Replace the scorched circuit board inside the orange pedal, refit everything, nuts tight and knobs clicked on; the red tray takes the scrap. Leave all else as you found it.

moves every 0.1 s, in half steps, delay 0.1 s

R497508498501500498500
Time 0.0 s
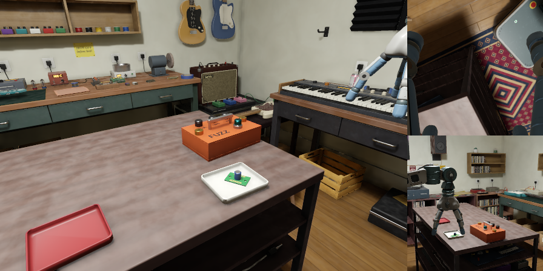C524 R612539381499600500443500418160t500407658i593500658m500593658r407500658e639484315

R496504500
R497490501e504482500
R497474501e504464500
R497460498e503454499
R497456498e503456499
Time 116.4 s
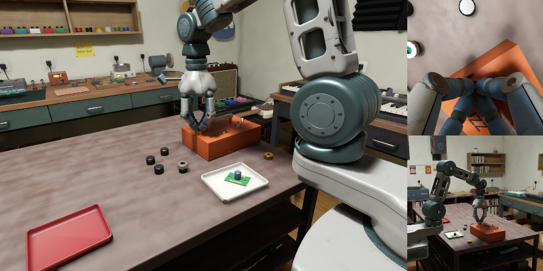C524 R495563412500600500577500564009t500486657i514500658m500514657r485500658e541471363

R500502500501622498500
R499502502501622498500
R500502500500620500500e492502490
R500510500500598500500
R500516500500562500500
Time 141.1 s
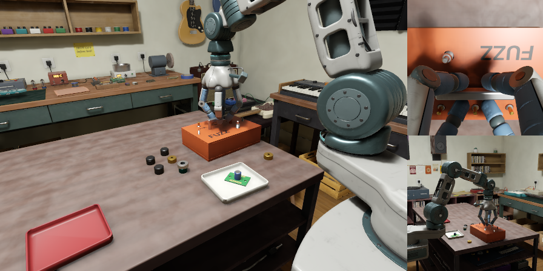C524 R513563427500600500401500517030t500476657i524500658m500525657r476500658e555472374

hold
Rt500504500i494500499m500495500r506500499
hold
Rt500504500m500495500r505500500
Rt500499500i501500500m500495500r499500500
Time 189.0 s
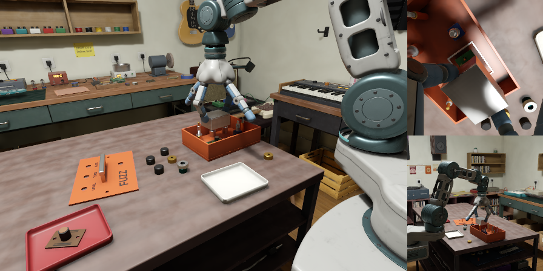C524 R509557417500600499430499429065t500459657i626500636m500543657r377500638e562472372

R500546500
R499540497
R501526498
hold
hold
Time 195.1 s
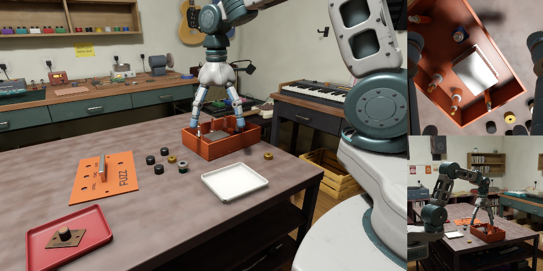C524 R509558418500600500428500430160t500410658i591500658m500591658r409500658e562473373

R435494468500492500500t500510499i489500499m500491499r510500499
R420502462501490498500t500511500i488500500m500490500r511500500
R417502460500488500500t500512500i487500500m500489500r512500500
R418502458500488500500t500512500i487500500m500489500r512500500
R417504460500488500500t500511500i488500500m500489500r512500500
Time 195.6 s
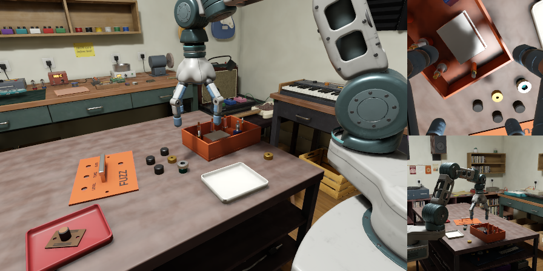C524 R495555411500600500433501426128t500428658i573500657m500575658r426500658e552474371

R415504459500490500500t500512500i488500500m500489500r512500500
R415504459500490500500t500512500i488500500m500489500r512500500
R417502460500488500500t500512500i488500500m500489500r512500500
R417502460499488502500t500512500i488500500m500489500r512500500
R417502460499488502500t500512500i488500500m500488500r512500500
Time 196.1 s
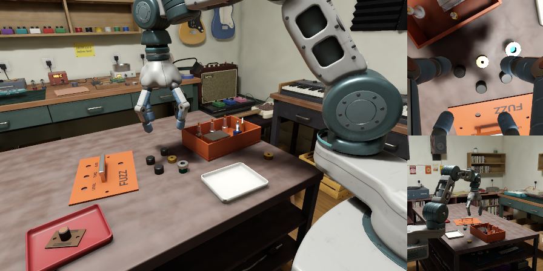C524 R471555399501600500442501419089t500449658i553500657m500557658r446500658e535479369

R418502461502490501500t500513500i488500500m500488500r512500500
R417502460502488501500t500513500i488500500m500487500r512500500
R416504457500488500500t500513500i488500500m500487500r513500500
R417504460500488500500t500508500i488500500m500487500r513500500
R418506461502490501500t500506500i489500500m500487500r512500500
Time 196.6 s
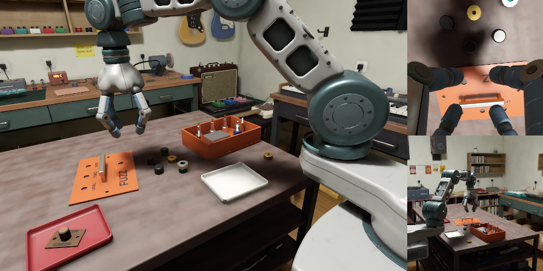C524 R449555389501600500451500413050t500469658i535500658m500539658r464500658e516486365

R430520465501490503500i495500500m500493500r506500500
R445534472499490502500i496500500m500494500r504500500
R470540487t500505498i495500498m500494497r506500498
R489536496502498501500t500501500i498500500m500497500r501500500
R500522500502498501500m500499500
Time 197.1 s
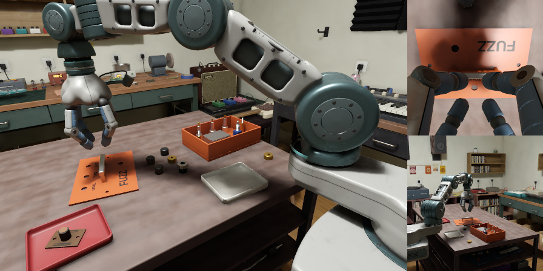C524 R432560381501600500458500409030t500476657i525500657m500526658r476500657e501496360

Ri501500501
Rt500499500
hold
hold
R499522502
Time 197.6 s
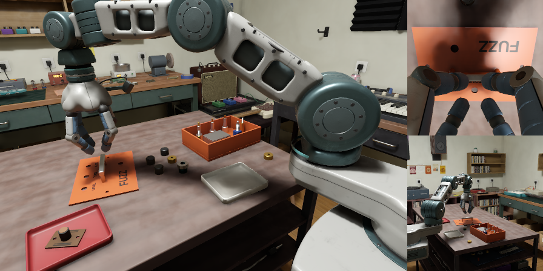C524 R432563381500600500459500409030t500476658i524500658m500524657r476500658e501497360

R497542501
R497552501
R500550500499502502500e500518512
R500544500
R502536501
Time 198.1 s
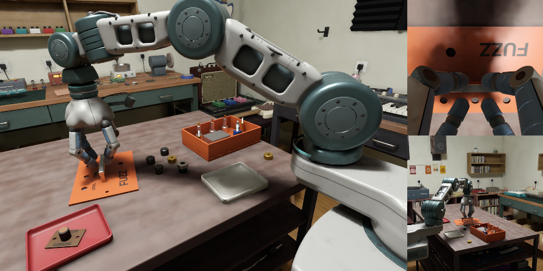C524 R432573381500600500458500409030t500476658i525500658m500524657r476500658e501500361

R500522500
hold
hold
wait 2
Rt500505500i495500500m500495500r505500500
hold
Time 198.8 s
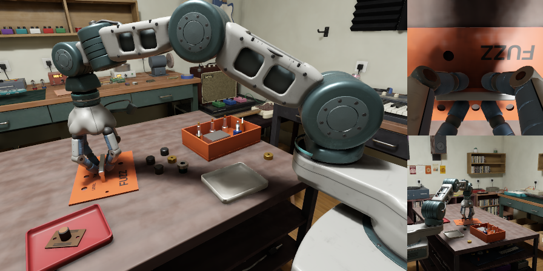C524 R432577381500600500458500409030t500475658i525500658m500524657r476500658e501501362

Rt500505500i494500500m500495500r506500500
Rt500500499i500500499r501500500
Rt500507496i488500494m500489494r512500494
Rt500515492i478500487m500478487r522500487
Rt500520489i470500482m500471482r529500481
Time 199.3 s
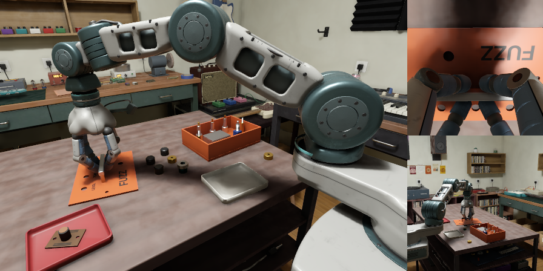C524 R432577381500600500458500409020t500480657i520500657m500519657r481500657e501501362

Rt500518490i472500483m500473483r528500483
Rr527500484
Rt500517491m500474484
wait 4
R501498498
hold
hold
hold
R502470501
R502438501
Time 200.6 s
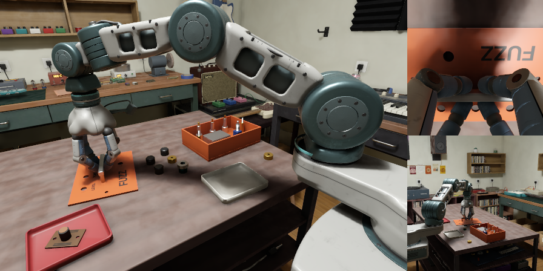C524 R432577381500600500458500409017t500482656i518500656m500518656r482500656e501501362

R502406501
R511392504501504498500
R541408522500518500500
R576440540500534500500
R602472560498546499500
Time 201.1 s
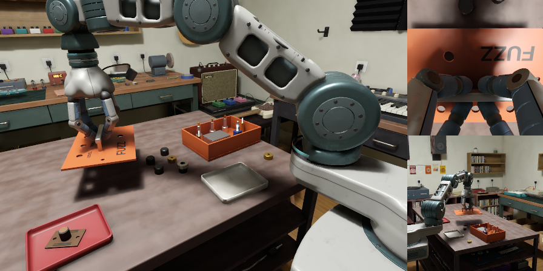C524 R437554384500600500451500413017t500482656i518500656m500518656r482500656e504494361

R608488561498550499500
R609498560500550500500
R610500561501550498500
R609500562499552497500
R607500563498552499500
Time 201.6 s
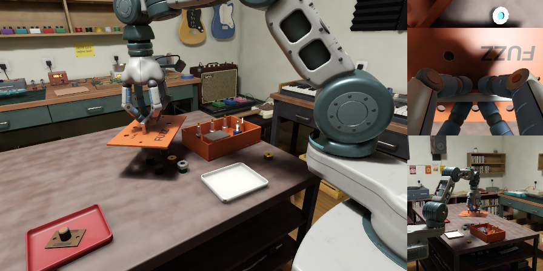C524 R465552400500600501418500443017t500482656i518500656m500518656r482500656e528481368

R608498561500550500500
R610498561500550500500
R609498560498550499500
R606500560498550499500e567490516
R604498559501548498500e563494516
